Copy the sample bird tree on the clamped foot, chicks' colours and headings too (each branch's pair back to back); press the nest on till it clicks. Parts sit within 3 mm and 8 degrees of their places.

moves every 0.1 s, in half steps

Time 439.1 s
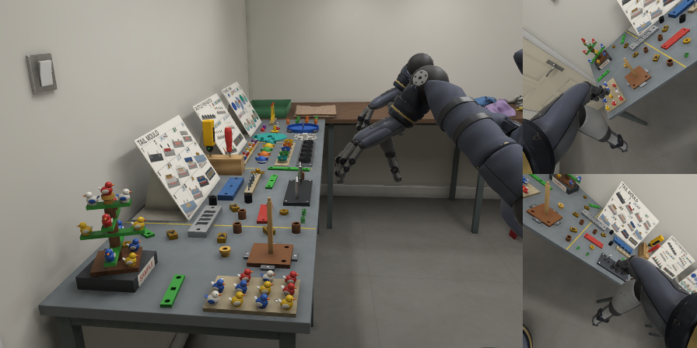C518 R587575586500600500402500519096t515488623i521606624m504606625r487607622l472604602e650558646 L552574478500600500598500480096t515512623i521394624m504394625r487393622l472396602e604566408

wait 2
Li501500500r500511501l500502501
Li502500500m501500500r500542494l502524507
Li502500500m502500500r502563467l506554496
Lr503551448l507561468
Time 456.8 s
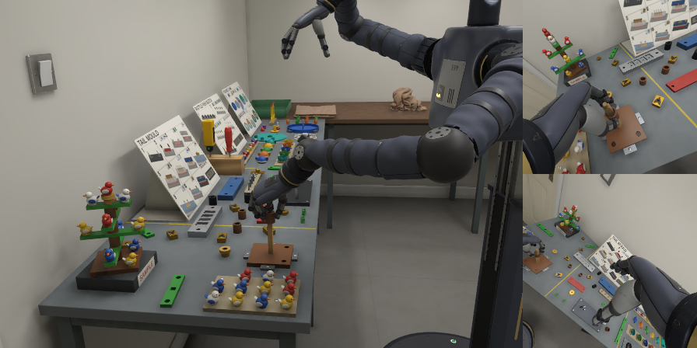C518 R530515584500600500400500496096t515488623i521606624m504606625r487607622l472604602e577498657 L499611513505595532599500484019t515469625i524436626m506435625r490457556l478458551e572552433

L500576500
L500574500
L500562500
L501548498
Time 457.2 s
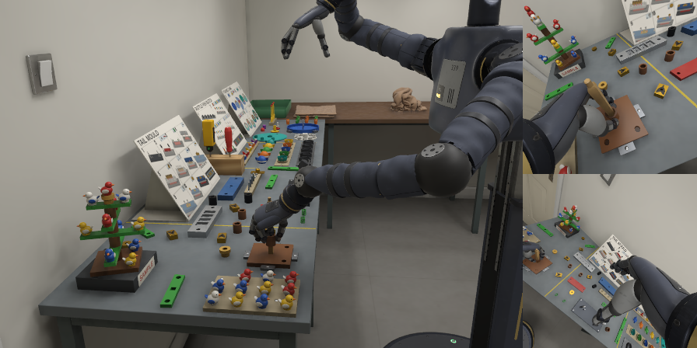C518 R530515584500600500400500496096t515488623i521606624m504606625r487607622l472604602e577498657 L499627513505595532599500484019t515469625i524436626m506435625r490457556l478458551e573559436

L501532498
L500520500
L500510500
hold
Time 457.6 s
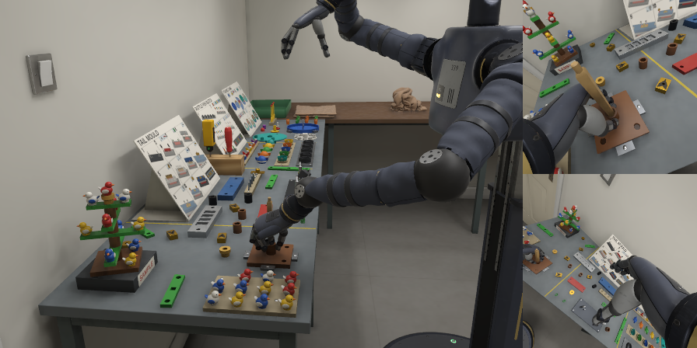C518 R530515584500600500400500496096t515488623i521606624m504606625r487607622l472604602e577498657 L499632513505595532599500484019t515469625i524436626m506435625r490457556l478458551e574562438

hold
Lt501491498i499504499m500504498
Lt500497499i500501499m500501499
Lt500501500i500499500m500499500
Lt500502500i500498500m500498500
Lt500503500i500497500m500497500
Lt500504500i500496500m500496500
Lt500508500i500492500m500493500r500500503l500500503
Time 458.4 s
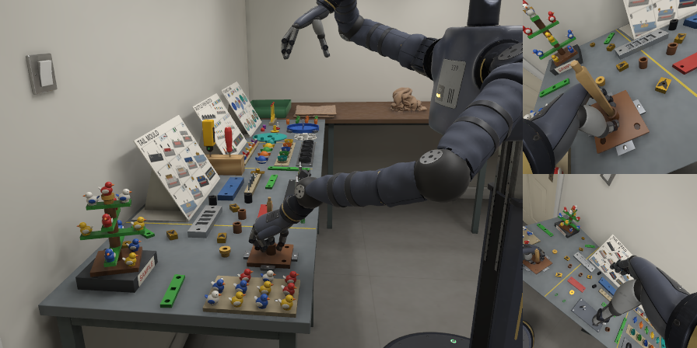C518 R530515584500600500400500496096t515488623i521606624m504606625r487607622l472604602e577498657 L499632513505595532599500484026t514473625i524433626m506431625r490457556l478458551e574562438

Li500494500m500496501r500501504l500501503
Lr500502507l501502506
Lr500501504l500501504
L500496500r500499503l500500503
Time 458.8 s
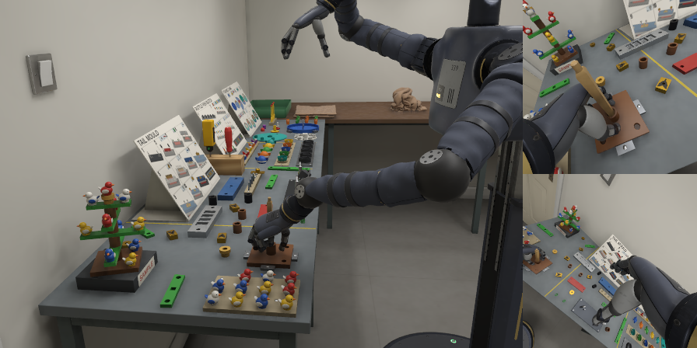C518 R530515585500600500400500496096t515488623i521606624m504606625r487607622l472604602e577498657 L499632513505595532599500484038t514479625i524427626m506427626r490459562l479460556e574562438

L500482500r500500502l500500502e495486493
L500464500500498500500t501494500i500505500m500505500r500501503l501501503
L501450496497490500500t501495499i500503499m500503499l501501502
L500446487494478501500t501491498i499505499m500505498r500500499l500500499
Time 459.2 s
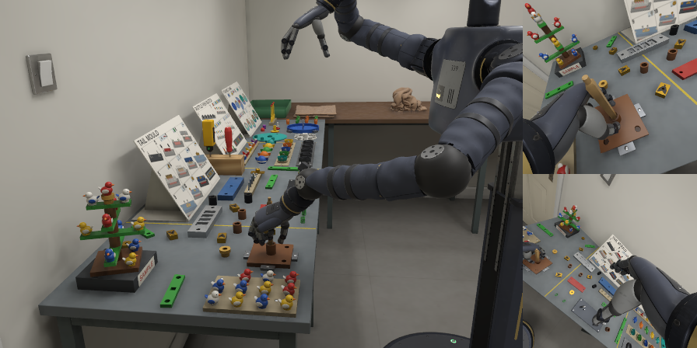C518 R530515585500600500400500496096t515488623i521606624m504606625r487607622l472604602e577498657 L499625513504595531599500487031t515476625i524430626m506431626r490460565l479461559e574559436

L497448472492470501500t500498500i500502500m500502500r500500501l500500501
L496454455490464499500t500496500i500503500m500503500r500500499l500500499
L495470444490462499500t500494499i500504499m500504499r500500497l500500498
L493486440490462499500t500501500i500501500m500499500r500500501l501500500e505490488
